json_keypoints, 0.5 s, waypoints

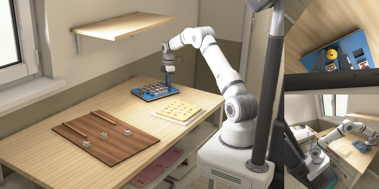R 628 -357 39, -2 1 -100, -74 67 2, 25. Base. Camera -370 1370 834, 52 -76 -40, -82 -57 0
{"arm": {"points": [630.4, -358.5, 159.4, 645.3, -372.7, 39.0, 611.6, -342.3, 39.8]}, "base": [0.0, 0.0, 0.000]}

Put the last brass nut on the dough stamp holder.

{"arm": {"points": [631.1, -358.3, 159.1, 635.9, -364.8, 38.9, 622.8, -349.2, 39.3]}}
